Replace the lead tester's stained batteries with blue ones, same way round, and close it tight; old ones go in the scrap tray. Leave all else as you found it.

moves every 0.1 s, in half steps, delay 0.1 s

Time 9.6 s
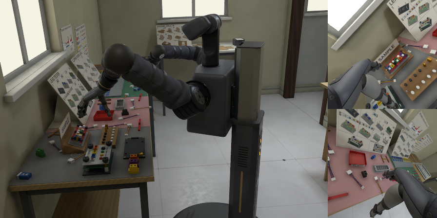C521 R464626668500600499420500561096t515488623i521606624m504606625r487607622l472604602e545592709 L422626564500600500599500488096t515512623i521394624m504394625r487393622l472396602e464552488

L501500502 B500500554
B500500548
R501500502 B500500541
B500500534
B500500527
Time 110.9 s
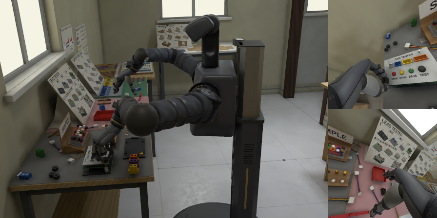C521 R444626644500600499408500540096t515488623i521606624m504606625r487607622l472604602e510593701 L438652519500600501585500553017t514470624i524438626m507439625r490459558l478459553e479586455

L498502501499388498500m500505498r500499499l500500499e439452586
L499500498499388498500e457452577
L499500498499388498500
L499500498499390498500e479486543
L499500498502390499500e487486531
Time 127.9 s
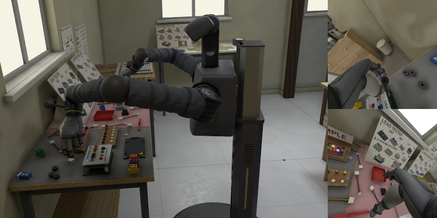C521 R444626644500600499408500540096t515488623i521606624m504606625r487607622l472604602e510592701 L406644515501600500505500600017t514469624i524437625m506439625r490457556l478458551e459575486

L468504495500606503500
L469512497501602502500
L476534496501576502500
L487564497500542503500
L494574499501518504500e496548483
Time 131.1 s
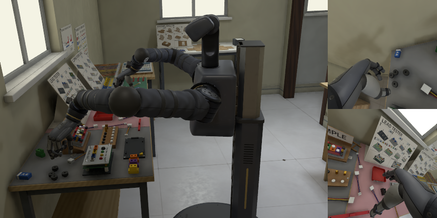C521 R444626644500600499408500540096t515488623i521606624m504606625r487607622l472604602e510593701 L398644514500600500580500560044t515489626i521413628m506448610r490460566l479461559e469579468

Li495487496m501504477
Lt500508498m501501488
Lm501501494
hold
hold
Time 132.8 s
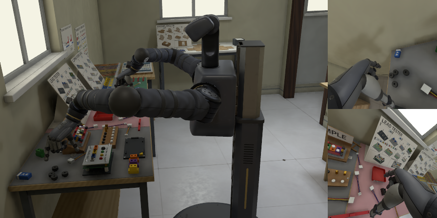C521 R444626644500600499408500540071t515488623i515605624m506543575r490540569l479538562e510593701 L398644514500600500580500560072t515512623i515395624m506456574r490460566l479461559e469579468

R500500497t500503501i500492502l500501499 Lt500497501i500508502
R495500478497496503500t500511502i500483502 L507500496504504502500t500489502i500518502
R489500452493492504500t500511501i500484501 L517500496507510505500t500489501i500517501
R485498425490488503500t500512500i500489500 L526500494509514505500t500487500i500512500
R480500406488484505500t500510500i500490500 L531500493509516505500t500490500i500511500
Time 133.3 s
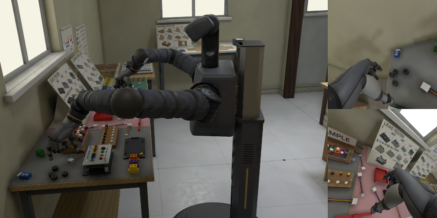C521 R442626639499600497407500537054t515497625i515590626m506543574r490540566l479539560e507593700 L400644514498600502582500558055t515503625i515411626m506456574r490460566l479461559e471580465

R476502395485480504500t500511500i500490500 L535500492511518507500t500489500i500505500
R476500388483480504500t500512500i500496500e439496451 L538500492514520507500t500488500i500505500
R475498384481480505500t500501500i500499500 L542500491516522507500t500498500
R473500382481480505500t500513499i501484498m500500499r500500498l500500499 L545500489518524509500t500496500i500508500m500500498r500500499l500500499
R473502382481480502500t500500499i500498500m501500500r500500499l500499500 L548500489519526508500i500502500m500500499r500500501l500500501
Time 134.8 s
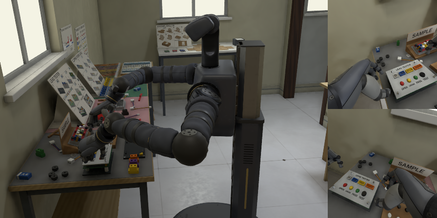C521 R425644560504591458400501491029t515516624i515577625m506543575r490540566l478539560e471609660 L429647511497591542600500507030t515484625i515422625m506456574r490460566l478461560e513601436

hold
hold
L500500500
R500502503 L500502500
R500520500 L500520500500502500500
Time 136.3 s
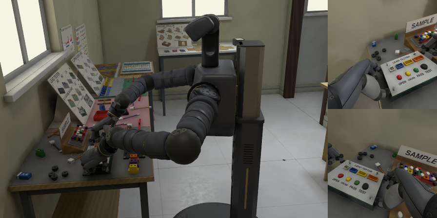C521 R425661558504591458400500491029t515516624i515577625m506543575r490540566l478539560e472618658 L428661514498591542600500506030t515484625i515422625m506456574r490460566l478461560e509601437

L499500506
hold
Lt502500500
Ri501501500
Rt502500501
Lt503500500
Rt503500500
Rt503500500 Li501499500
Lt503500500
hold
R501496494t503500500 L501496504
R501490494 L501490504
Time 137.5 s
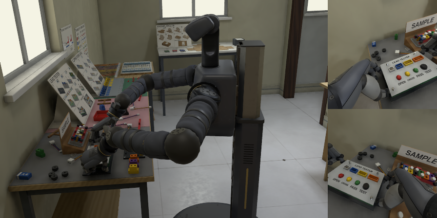C521 R425661557504591458400500492029t514516624i515578625m506543575r490540566l478539560e472618658 L428661514498591542600500506030t514484624i515423625m506456574r490460566l478461560e509601437

R502484496 L501484504t504500500
R503476495t504500500 L501478504
R502470496 L499472506i502499501
R502464496 L499464506
R502462496t504500500i502501500 L501460504
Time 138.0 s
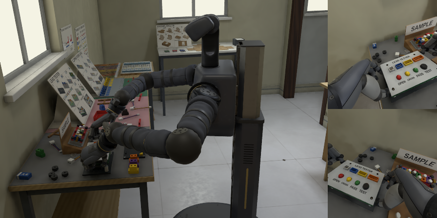C521 R425656557504591458400501492029t514516624i515577625m506543575r490540566l478539560e471616658 L428656514498591542600499506030t515484624i515422626m506456574r490460566l478461560e509601437

R502464493 L499462506
R502472493 L499472506t504501500
R503484495i501501501 L499484506
R503492495 Li501500499
hold
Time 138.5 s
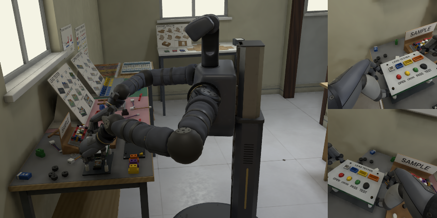C521 R425650557504591458400501492029t515516624i515578626m506543575r490540566l478539560e471612658 L428650514498591542600500507030t515484624i515422626m506456574r490460566l478461560e510600437

hold
Ri501500500
R502494493t504499501 L501494504t503501501
R503488495 L501488504
R503480495 L501480504
R503472495i501500500 L502472506i500499501
R503464495 L501464504
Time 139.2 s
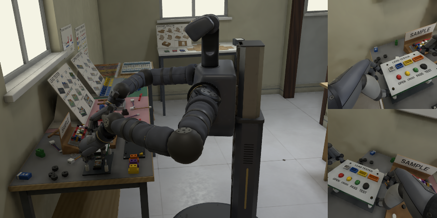C521 R425648557504591458400500492029t515516625i515578626m506543575r490540566l478539560e471611658 L428648514498591542600499506030t515484625i515423625m506456574r490460566l478461560e511600437

R503452495t504499500 L501454504
R503444495 L501446504
R503446495 L501446504
R503450495 L501450504
R501460494t504499499 L499460506t504501500i501499500
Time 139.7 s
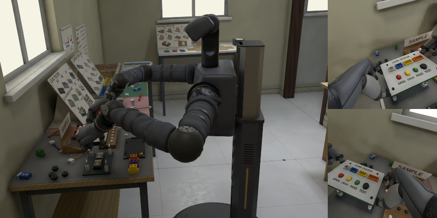C521 R425636557504591458400500492029t515516625i515578626m506543575r490540566l478539560e470604657 L428636514498591542600500506030t515484625i515422626m506456574r490460566l478461560e511599437

R502472496 L499470506
R503484495
Ri501500499
Lt504501500
Rt504500501i501501500
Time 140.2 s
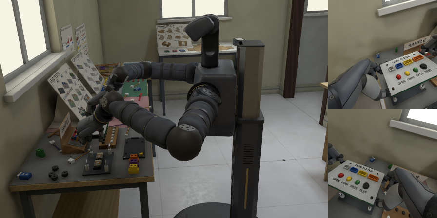C521 R425630557504591458400500492029t515516624i515577625m506543575r490540566l478539560e470601657 L428630514498591542600500506030t515484625i515422626m506456574r490460566l478461560e510598437

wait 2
Lt504501500i502500500 B500500499
B500500496
B500500492
L502496506 B500500489
B500500488
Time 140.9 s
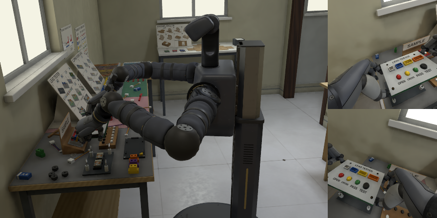C521 R425630559503591458400501493029t515516624i515578625m506543575r490540566l478539560e471601658 L427630516498591542600500505030t515484624i515422625m506456574r490460566l478461560e508598438

Rt504499500 B500500487
B500500485
Li501499500 B500500484
Ri500500501 B500500483
B500500483
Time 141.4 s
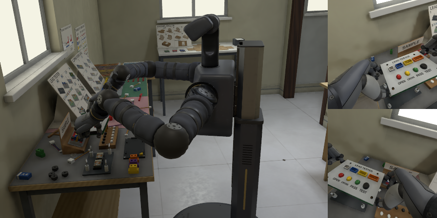C521 R424630566501591458400501499029t515516624i515578625m506543575r490540566l478539560e475601662 L425630523501591542600500500030t515484624i515422625m506456574r490460566l478461560e502598440

B500500484
B500500485
Ri501501500 B500500486
B500500487
Li500500501 B500500489
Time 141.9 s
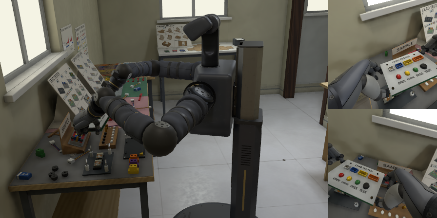C521 R424630574499591458400500505030t515516624i515577626m506543575r490540566l478539560e481601667 L422630531503591542600499494030t515484624i515422625m506456574r490460566l478461560e494598444

B500500492
Ri501501499 B500500495
B500500497
Li501500499
B500500498
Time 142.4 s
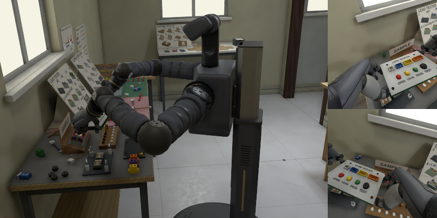C521 R425630577498591458400501507030t515516624i515578625m506543575r490540566l478539560e484601669 L421630534504591542600500491030t515484624i515422626m506456574r490460566l478461560e490598446

B500500495
B500500492
Ri501501501 B500500490
B500500488
B500500486
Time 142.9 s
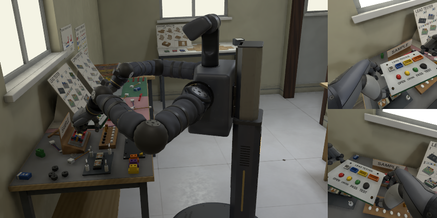C521 R425630580497591458400501509030t515516624i515578625m506543575r490540566l478539560e486601670 L420630537505591542599500489030t515484624i515423625m506456574r490460566l478461560e488598447

B500500485
Rt503500501 B500500484
B500500484
Ri501500500 Li501499501 B500500483
Rt504500500 B500500484
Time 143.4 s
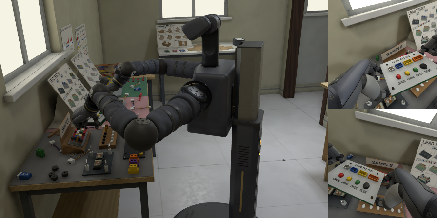C521 R426630589494591459401501515029t515516625i515578626m506543575r490540566l478539560e492601674 L418630546508591541598500483030t515484624i515423625m506456574r490460566l478461560e481598451

B500500485
Li501500500 B500500486
B500500487
B500500489
Lt503500501 B500500492
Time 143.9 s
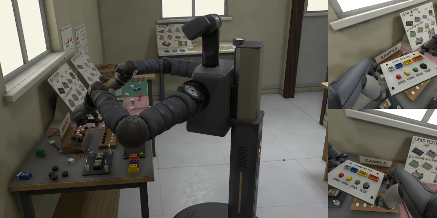C521 R427630596492591459402501521029t515516625i515578625m506543575r490540566l478539560e498601678 L417630553510591541597500477030t515484624i515422626m506456574r490460566l478461560e474598456

B499500495
B499500497
Rt504499500
B501500498
B501500495
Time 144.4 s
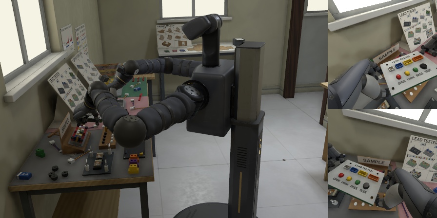C521 R427630597491591459403500522029t515516625i515578625m506543575r490540566l478539560e500601679 L417630555511591541597500476030t515484625i515422625m506456574r490460566l478461560e472598457

B500500492
Lt503501500 B499500490
B500500488
Lt503501499 B500500486
B500500485
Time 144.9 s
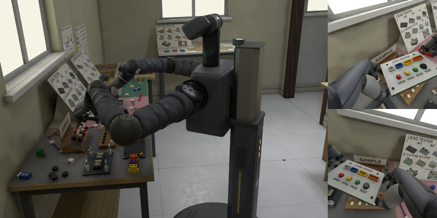C521 R428630602490591459403500526030t515516625i515578625m506543575r490540566l478539560e503601681 L417630560512591540596500472030t515484625i515422625m506456574r490460566l478461560e469598460

Ri502500500 B500500484
B500500483
Rt504500499 Li502500500 B500500483
Ri501500500 Lt504500500 B500500484
B500500485
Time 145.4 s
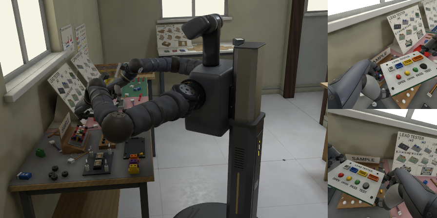C521 R431630610487591460405501532029t516516624i516577625m506543575r490540566l478539560e510601684 L416630569514591540594500467030t515484624i515423625m506456574r490460566l478461560e462598466

Rt503500500 B500500486
Lt503500501 B500500488
Rt503500501 B500500490
Li501499500 B500500492
B500500495
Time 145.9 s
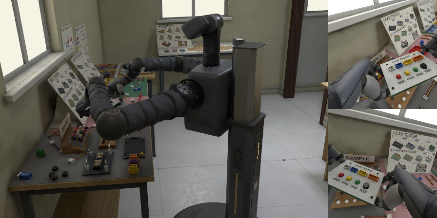C521 R433630616485591461407501536029t515516624i515577625m506543575r490540566l478539560e516601686 L416630576516591539593499462030t515484624i515422625m506456574r490460566l478461560e457598471

Lt503501500 B500500497
hold
Ri500501501 B500500497
B500500495
Li500500501 B500500492
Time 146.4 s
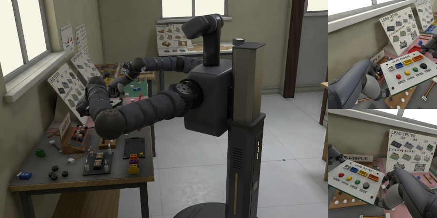C521 R433630617485591461407501537029t515516624i515578625m506543575r490540566l478539560e518601686 L417630577517591539592500461030t515484624i515422625m506456574r490460566l478461560e455598472

Rt503499501 B500500490
Ri501500500 B500500488
Li501500499 B500500487
B500500485
Rt503500500 B500500484
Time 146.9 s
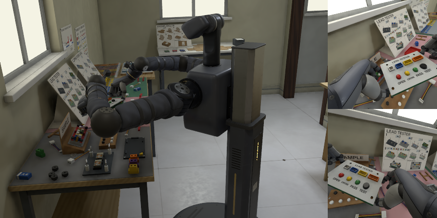C521 R435630623483591462409501541030t515516625i515578626m506543575r490540566l478539560e522601688 L417630583518591538590500457030t515484624i515423625m506456574r490460566l478461560e452598476

Ri501500499 B500500483
Rt503500499 B500500483
B500500484
B500500485
Li501500501 B500500486
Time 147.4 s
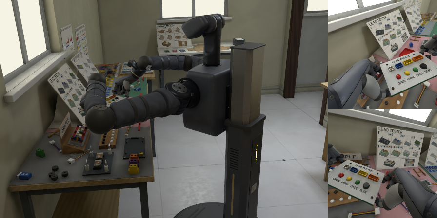C521 R439630630481591463412501547029t515516624i515577625m506543575r490540566l478539560e530601690 L418630592521591537587500451030t515484624i515423625m506456574r490460566l478461560e446598483

B500500487
B500500489
Ri501501501 B500500491
B500500493
hold
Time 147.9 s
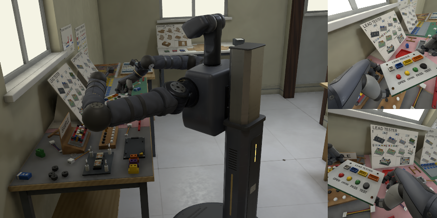C521 R442630635479591464414501551029t515516624i515578625m506543575r490540566l478539560e535601691 L419630598522591536585500448030t515484624i515423626m506456574r490460566l478461560e442598488

Lt503500500 B500500498
Ri501500500 B500500498
Rt504499501 B500500496
B500500494
B500500491
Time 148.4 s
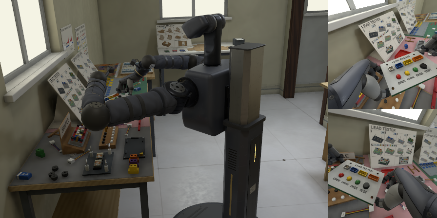C521 R442630637479591464415501552029t515516624i515578625m506543575r490540566l478539560e537601691 L420630600523591535585500447030t515484624i515422626m506456574r490460566l478461560e441598489

B500500489
B500500487
B500500485
Rt504500500 B500500484
Li501499499 B500500484
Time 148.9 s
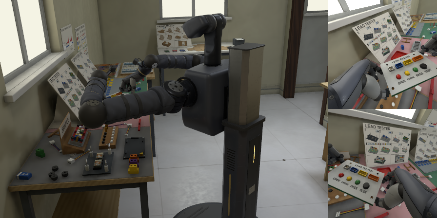C521 R446630642477591465417501556030t515516625i515578625m506543575r490540566l478539560e542601692 L421630606524591534582500443030t515484624i515422626m506456574r490460566l478461560e438598495

B500500484
B500500483
B500500484
Li501500501 B500500485
B500500487
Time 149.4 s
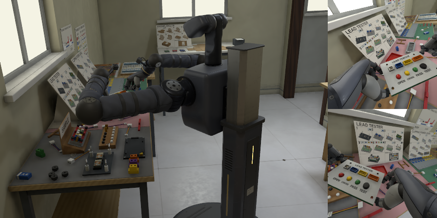C521 R450630648475591466420501560029t515516625i515578625m506543575r490540566l478539560e550601693 L423630614526591533579500438030t515484624i515422625m506456574r490460566l478461560e433598502

B500500488
B500500490
Ri502500500 B500500492
Lt503501501 B500500495
hold
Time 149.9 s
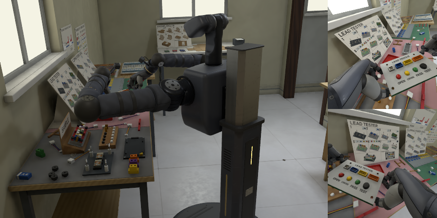C521 R454630653474591467423501564029t515516625i515578625m506543575r490540566l478539560e555601693 L425630620528591532576500435030t515484624i515422625m506456574r490460566l478461560e430598508

Ri501500500 B500500499
B500500497
B500500495
Lt503501500 B500500492
B500500490
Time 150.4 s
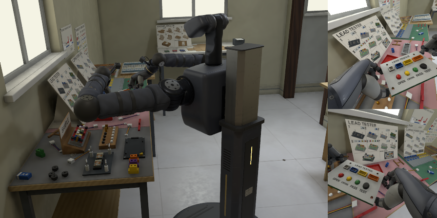C521 R455630654473591468424501565029t515516625i515578625m506543575r490540566l478539560e556601693 L426630621528591531575500434030t515484625i515422625m506456574r490460566l478461560e430598509

Rt503499499 B500500487
Lt503500499 B500500486
B500500485
Rt503499500 B500500484
Ri500500501 B500500483
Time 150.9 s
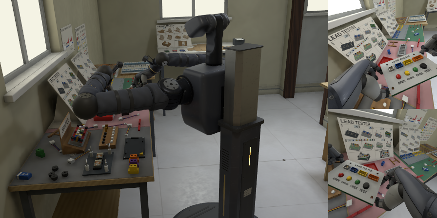C521 R459630659472591469427501569029t515516623i515578625m506543575r490540566l478539560e562601693 L429630628530591530571499430030t515484624i515422625m506456574r490460566l478461560e427598515

Rt503499501 B500500483
B500500484
Rt503500501 B500500485
Ri501501500 Lt503501501 B500500486
B500500487
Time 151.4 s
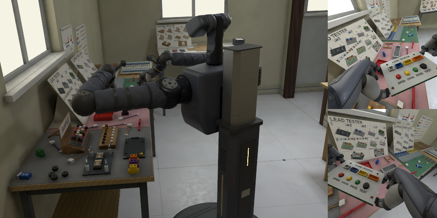C521 R465630665470591471432501573030t515515624i515577626m506543575r490540566l478539560e570601692 L433630636532591528567499426030t515484624i515422625m506456574r490460566l478461560e424598523

Ri501501499 B500500489
B500500492
B500500494
hold
B500500499
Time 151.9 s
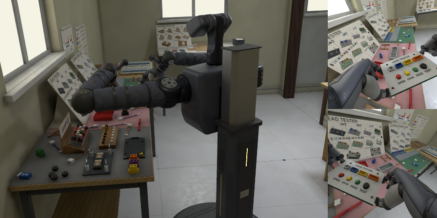C521 R468630668469591472434501575030t515516625i515578625m506543575r490540566l478539560e574601691 L435630640532591527565500424030t515484625i515422625m506456574r490460566l478461560e422598528

B500500498
Lt503500500 B500500496
B500500493
B500500490
Rt503500500i501501501 B500500488
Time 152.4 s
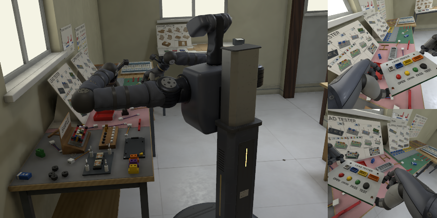C521 R469630670468591473435501576029t515516625i515578625m506543575r490540566l478539560e576601691 L436630642533591526563500422030t515484624i515422625m506456574r490460566l478461560e421598530

B500500487
B500500485
Ri501500500 B500500484
B500500484
B500500484
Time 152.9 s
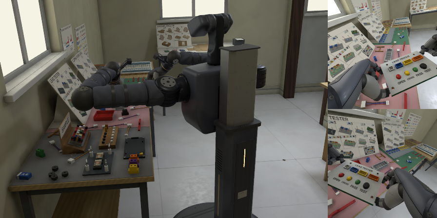C521 R475630674467591474440501580029t515516624i515578626m506543575r490540566l478539560e582601690 L440630648534591524559500419030t515484624i515422625m506456574r490460566l478461560e419598537

B500500483
B500500484
Lt503501500 B500500485
B500500487
Rt504500500 B500500489
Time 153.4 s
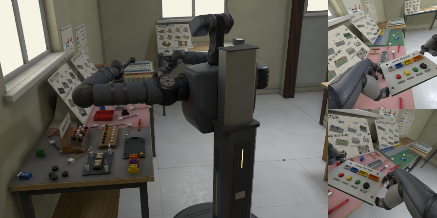C521 R481630679465591476444501583029t515516624i515578625m506543575r490540566l478539560e590601688 L445630655536591523554500416030t515484624i515422625m506456574r490460566l478461560e418598546

B500500491
B500500493
Rt504499500 B500500496
hold
Li501501500 B500500498
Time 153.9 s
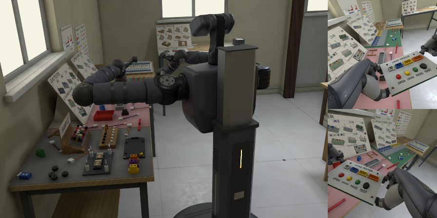C521 R484630681465591477447501585029t515516624i515578625m506543575r490540566l478539560e593601687 L447630658536591521552500414030t515484624i515422625m506456574r490460566l478461560e417598550

B500500496
B500500494
Ri502500500 B500500492
B500500489
Lt503500500 B500500487
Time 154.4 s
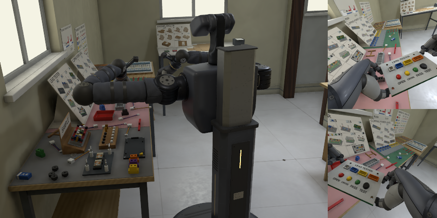C521 R487630682464591478449501586029t515516624i515577625m506543575r490540566l478539560e595601686 L449630660537591521550500413030t515484624i515423625m506456574r490460566l478461560e417598553

Ri501500500 Li501500500 B500500485
B500500484
B500500484
B500500484
Li501499500 B500500483
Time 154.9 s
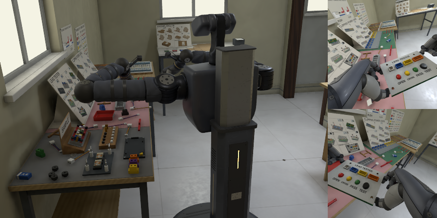C521 R493630686463591480454501589029t515516624i516577625m506543575r490540566l478539560e602601684 L455630666538591518545500411030t515484624i515423625m506456574r490460566l478461560e416598560

Rt503500501 B500500484
B500500485
Ri500501500 B500500486
B500500488
Li502500500 B500500490
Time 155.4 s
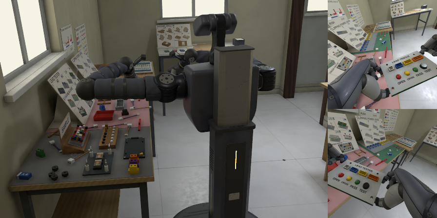C521 R500630690462591482459501591029t515516625i515578625m506543575r490540566l478539560e609601681 L461630672539591516539500408030t515484624i515422625m506456574r490460566l478461560e416598569

Rt503500500 B500500492
B500500495
B500500498
Ri501500501 Li501500501 B500500497
B500500493
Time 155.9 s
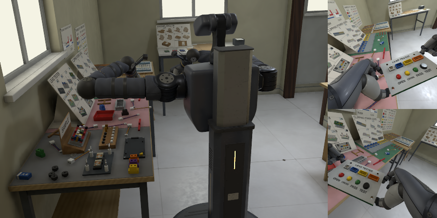C521 R503630691462591483461501592029t515516625i515578625m506543575r490540566l478539560e611601680 L463630674539591515538500407030t515484624i516422625m506456574r490460566l478461560e416598572

Rt503500499 B500500486
Ri501500500 B500500481
B500500477
R497498497 Lt503501501 B500500476
L506498501i500500499 B500500478
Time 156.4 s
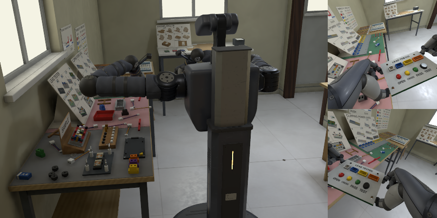C521 R511630694461591486467501594029t515516624i515578626m506543575r490540566l478539560e617601677 L470630680540591513532499405030t515484624i515422626m506456574r490460566l478461560e416598580

B500500482
B500500487
Lt503500500
Rt503500501 Li501499501 B506500499
B517500501
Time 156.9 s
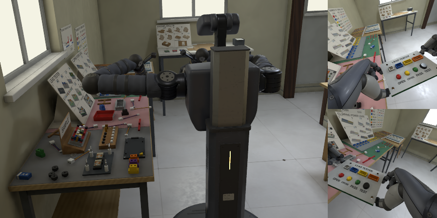C521 R517630696460591488472500596029t515516624i515578626m506543575r490540566l478539560e624601673 L475630684541591511526500404030t515484625i515423625m506456574r490460566l478461560e417598589

B531500501
Rt504500500i502500499 B544500500
Lt503500499i501500500 B553500500
B558500500
Rt503499500i501500500 B559500500
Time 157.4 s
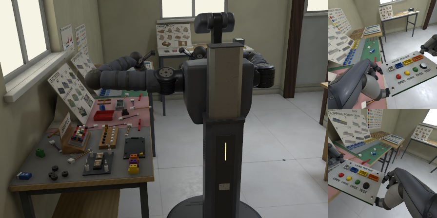C521 R516630718460591488472501596029t515516624i516578625m506543575r490540566l478539560e623601691 L474630706541591511527500404030t515484624i515422626m506456574r490460566l478461560e416598607

B557500500
R496496495 B551500500
Ri500500501 B542500500
Lt503500501 B529500500
L505494493 B515500500
